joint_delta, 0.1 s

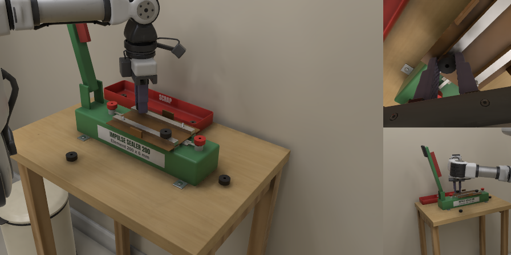R joints -61 98 90 99 82 89 8, 747 105 94, 0 0 -100, -71 -70 0, 23. Torso joints 590. Base. Camera 76 -327 487, 79 36 -49, 43 -90 5

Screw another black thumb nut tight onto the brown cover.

R500487486501512515753477 T498 B500500500
